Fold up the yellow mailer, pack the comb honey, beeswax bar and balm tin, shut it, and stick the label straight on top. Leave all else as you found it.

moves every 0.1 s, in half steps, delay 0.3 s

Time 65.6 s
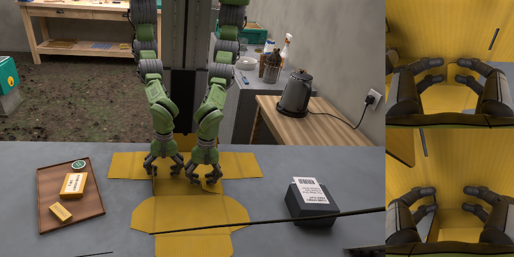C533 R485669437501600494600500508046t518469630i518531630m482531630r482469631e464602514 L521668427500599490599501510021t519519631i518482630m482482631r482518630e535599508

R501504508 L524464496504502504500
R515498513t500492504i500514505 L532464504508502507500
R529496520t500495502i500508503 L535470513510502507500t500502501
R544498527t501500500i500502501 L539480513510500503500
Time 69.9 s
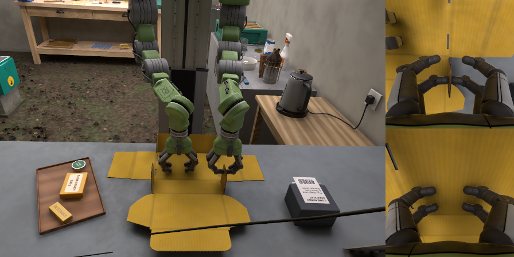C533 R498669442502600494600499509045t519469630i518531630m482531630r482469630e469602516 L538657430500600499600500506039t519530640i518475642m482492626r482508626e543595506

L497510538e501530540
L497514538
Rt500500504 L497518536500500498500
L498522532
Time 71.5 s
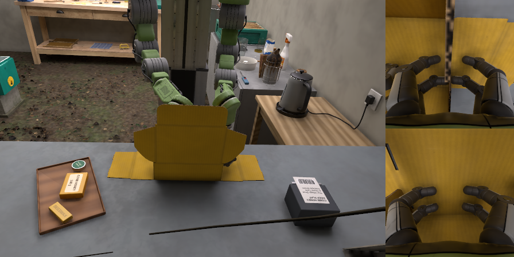C533 R498669442502600494600499509045t518470631i518531630m482531630r482469630e469601516 L537666450500600492600501505038t519530640i518476640m482492624r482509626e544613530

Rt501497505 Lt499501498
hold
L504530506
Rt500496505 L504532506
L504534506
L506536506
Rt500495504
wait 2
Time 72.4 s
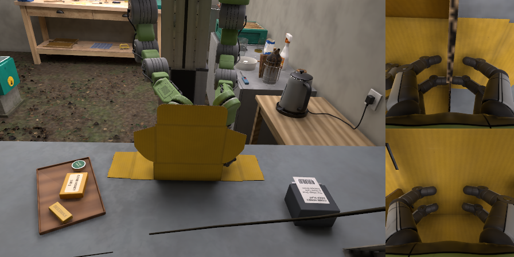C533 R498669442501600493600499509045t519470631i518531630m482531630r482469630e469601516 L536667450499600492600501506037t518531638i518477640m482493624r482509626e544613530

R493536510
R493528510i500499503
R493512510
R493490512t500495504i500500503 Li500497503
R493458512 L506534506i500498503
R495424512t500498500i500501499 Li500499503
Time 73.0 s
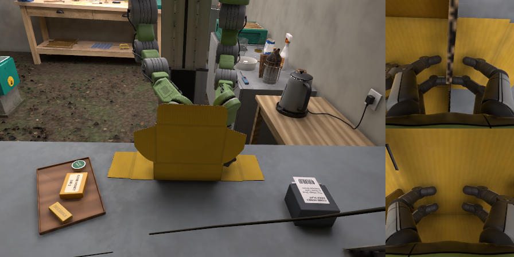C533 R498669442501600494600499509044t519470631i518530631m482531630r482469630e469601516 L536667450499600492600502506038t518531638i518477639m482492624r482509626e544613530

R494414524498500500500t500502497i500501497 Li500502503
R491422539498500500500t500504496 Li500504502
R485444565494502502500e479504567 Li500505502
R481466587492504501500e469520592
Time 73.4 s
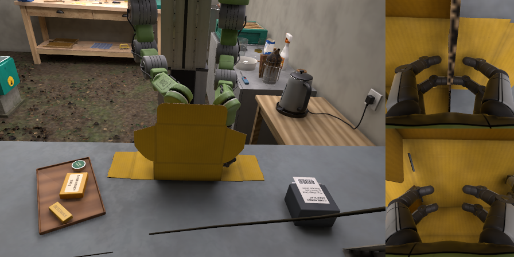C533 R496658445501600493600500508049t519465634i518530633m482531630r482469630e467599520 L536667449499600492600501505038t518531637i518477638m482492624r482509625e544613530

R478482603492504499500e464536604 Le500508506
R478486605492504499500
R480496605492504501500
R483506597494504502500
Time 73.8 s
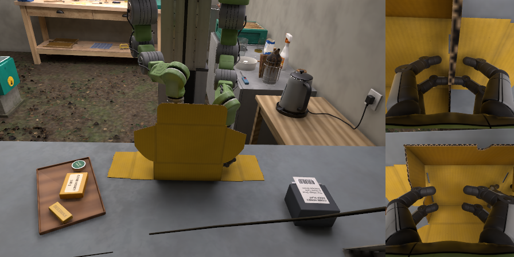C533 R493648457501599488600500507046t519469631i518531631m482531630r482469630e463600534 L536667449499600492600501506038t518531637i518477638m482492624r482509625e544613530

R488530579496502500500
R496548554
R500558526
R502554500
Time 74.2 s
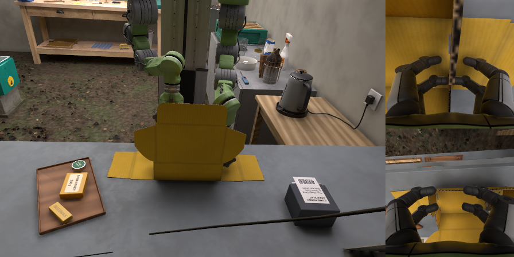C533 R488647481501598479600500504046t519469631i518531631m482531630r482469630e453605557 L536667449499600492600501506037t518531637i518477638m482493624r482509626e544613530

R504536476
R505516462
R505504458
R503498462
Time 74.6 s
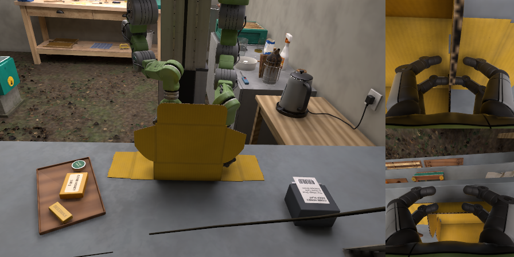C533 R487657486501598480600499504046t519469631i518531631m482531630r482469630e449609564 L536667449499600492600501506037t518531637i518477638m482492624r482509626e544613530

R503494466m500500501
R504494470
R504496478
R503498486
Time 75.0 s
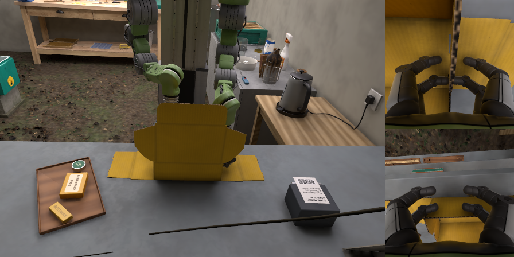C533 R488659479502598480600499504046t519469631i518531631m482531630r482469630e453610558 L536667449499600492600501506037t518531637i518477638m482493624r482509626e544613530

R503500492
hold
hold
hold
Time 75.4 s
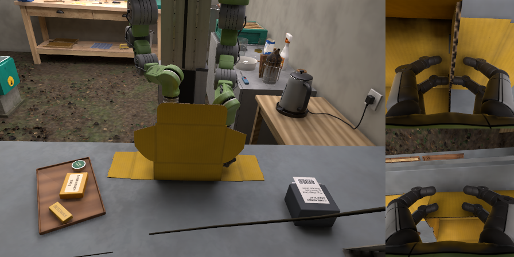C533 R488658474502598480600499504046t519469630i518531631m482531631r482469630e454609555 L536667449499600492600501506037t518531637i518477638m482492624r482509626e544613530

hold
hold
R504500498m500500499
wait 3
Lt501486500i500500503
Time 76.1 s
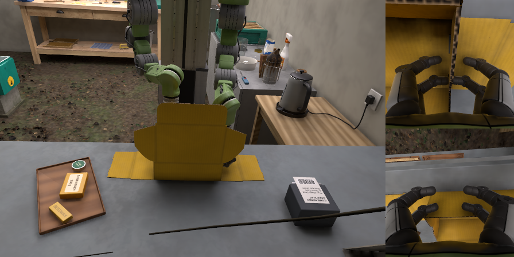C533 R488658474502598480600499504046t519469630i518531631m482531631r482469630e454609554 L536667449499600492600501506037t518531637i518477638m482493624r482509626e544613530

Lt501485500i500502503
Li500503503
Lt500494499i500505502
Lt500496499i500506502
Rm500500501
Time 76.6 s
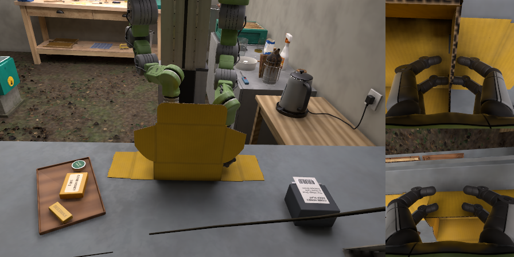C533 R488658474501598480600499504046t519469630i518531631m482531630r482469630e454609554 L536667449499600492600501506025t519518637i518477638m482492624r482509625e544613530

Li500506502
hold
hold
Lt500488501i500506502
Lt500483494
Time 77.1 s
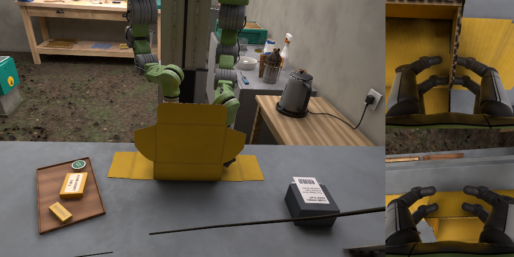C533 R488658474502598480600499504046t519469630i518531631m482531631r482469630e454609554 L536667449499600492600501506019t519513636i518478638m482493624r482509625e544613530

Lt500482491
Lt500482489
Lt500484488
Lt499484487
Rm500500499 Lt499484487
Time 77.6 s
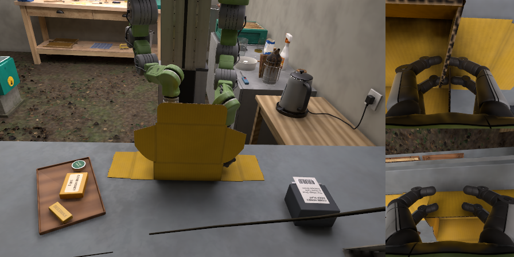C533 R488658474502598480600499504046t519469630i518531631m482531631r482469630e454609554 L536667449499600492600501506005t519500634i518478638m482493624r482509625e544613530

Lt499484487
Rm500501500
hold
hold
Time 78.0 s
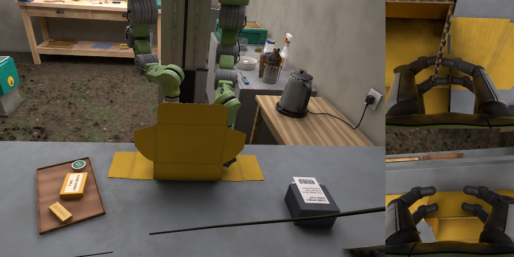C533 R488658474501598480600499504046t519469630i518531631m482530631r482469630e454609554 L537667449499600492600501505000t518490629i518475638m482492624r482509625e544613530

R498494504
R495484510500500502500m500501500
R485466509e495496508
R474450502e498504500 Le498510506
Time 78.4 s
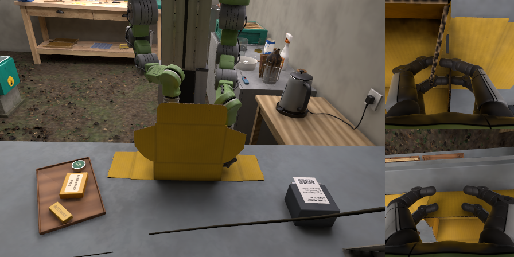C533 R488657474501598480600499504046t519469630i518531631m482531630r482469630e454609554 L537667449499600492600501505000t518488630i518474638m482492624r482509625e544613530

R457448481504498498500e501500484
R441458457506498496500e503488466
R428474440508500495500e500484450
R421488432511500493500e495486437
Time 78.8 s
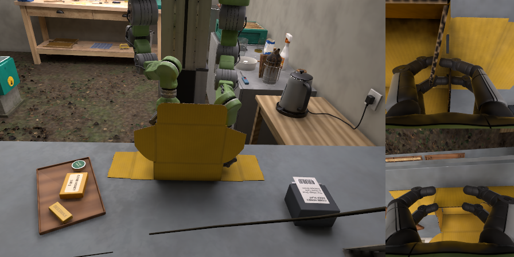C533 R484649476501598479600500505046t519469630i518531631m482531630r482469630e453609556 L537667449499600492600501505000t518488630i518474638m482492624r482509625e544613530

R419498430511500493500e489484431
R419504432510498495500e483482429
R424524442508500495500e481488438
R428544450509500493500e476498448
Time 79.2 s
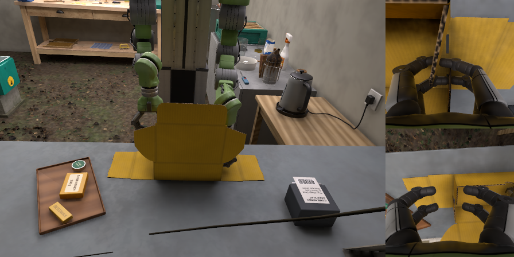C533 R471644465505599485600495505046t519469630i518531631m482531630r482469630e453606546 L537667449499600492600501504000t518488630i518473638m482492624r482509625e544613530

R433562457509500493500e474510450 Le498510504
R437572461509500493500
R442574468508500495500
R452570474506500496500
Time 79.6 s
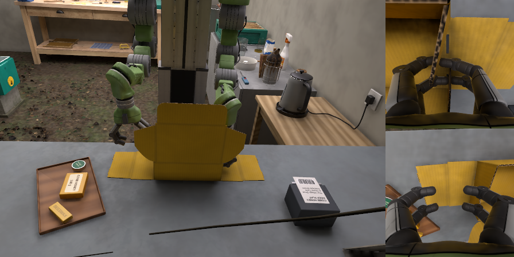C533 R453650452512599494599488505046t519469630i518531631m482531630r482469630e449603532 L537667449499600492600501504000t518488630i518473638m482492624r482509625e544612530

R471556484504500498500
R489538491
R502522496
R510510499
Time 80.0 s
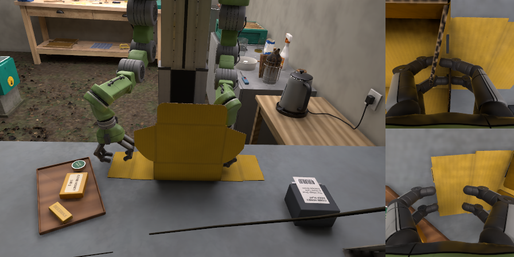C533 R441665446517599501598483504046t519469631i518531631m482531630r482469630e443606522 L537667449499600492600501504000t518488630i518474638m482492624r482509625e544612530

R514506501
R516502499
R514502499
R512502499
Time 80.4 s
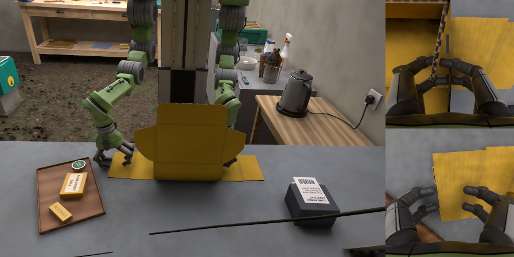C533 R442669445517599501599483504046t519469631i518531631m482531630r482469630e443607520 L537667449499600492600501504000t518488630i518473638m482492624r482509625e544612530

R510502499500500498500
Rt500504499
Rt500505499
Rt500506499r500504500
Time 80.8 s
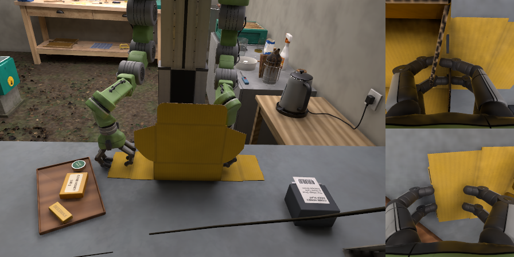C533 R443669445516599501599484504049t519466631i518531631m482531630r482467631e443607521 L537667449499600492600501504000t518488630i518474638m482492624r482509625e544612530

hold
R510502499t500507498r500505499
R514500499500500498500
R516492499500500494500t500508498
R516484499501500490500r500506499
R516478499501500486500t500510497r500507499
R518474499501500484500r500508498
R522470500501500482500t500512496r500509498
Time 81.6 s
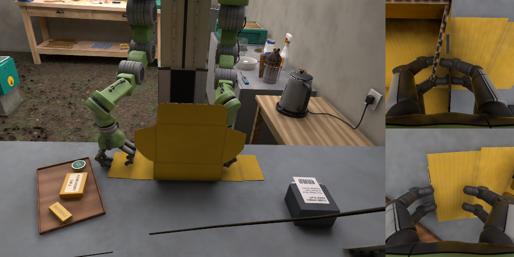C533 R443668445518598501598482505050t519465632i518531631m482531630r482466631e443607521 L537667449499600492600501504000t518488630i518474638m482492624r482509625e544612530

R526472500501500480500
R526480500501500480500t500512496r500510498
R526488500501500484500t499512497
R522498500503500488500
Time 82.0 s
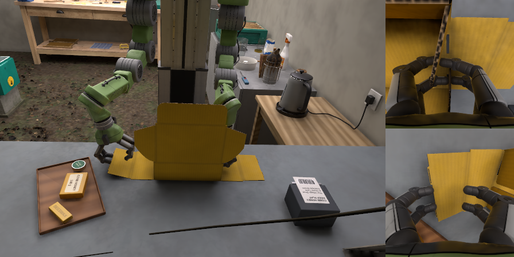C533 R444662445527596501596473505050t519465631i518531631m482531630r482466631e441604520 L537667449500600492600501504000t518488630i518474638m482492624r482509625e544612530

R520508500
R518514499502500496500t500506501r500503502
Rr500501503
Rt500503503r500500504
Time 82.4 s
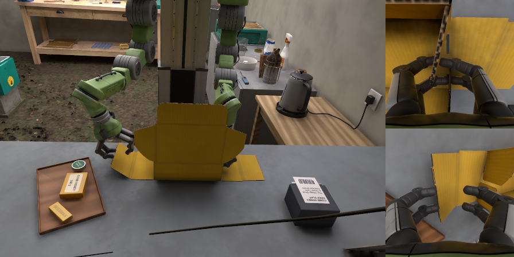C533 R446656445535594501593465505043t518472628i518531631m482531630r482472628e440601519 L537667449499600492600501504000t518488630i518474638m482492624r482509625e544612530

Rt500502503r500499504
Rt500501504r500498505
Rr500498504
Rt501502503r500498504
